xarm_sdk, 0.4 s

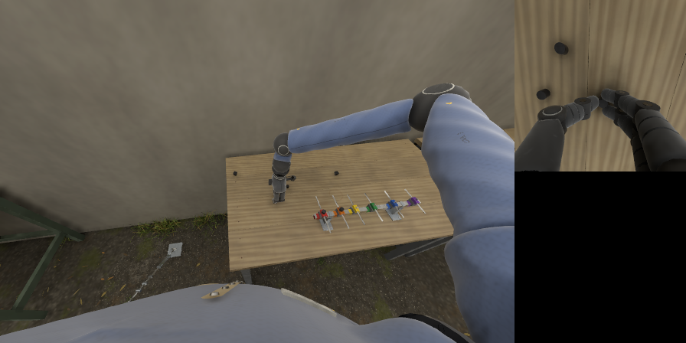R 638 -15 33, 0 0 -100, -95 -30 -1, 4, tips 0 -13 177, 15 11 178, -15 15 179. Base. Camera 135 8 834, 63 10 -77, 16 -99 0
arm.set_servo_cartesian([638.3, -15.2, 33.0, -179.7, 0.0, -72.7])
arm.set_gripper_position(20)
arm.move_thumb(0.0, -13.4, 176.7)
arm.move_index(15.2, 10.7, 177.8)
arm.move_middle(-15.2, 14.5, 178.7)
base.move(0.0, 0.0, 0.0)

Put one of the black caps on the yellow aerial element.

arm.set_servo_cartesian([629.0, -73.4, 111.1, -179.8, 0.0, -72.7])
arm.set_gripper_position(0)
arm.move_thumb(0.0, -4.8, 173.4)
arm.move_index(15.2, 5.6, 175.9)
arm.move_middle(-15.2, 5.0, 175.0)
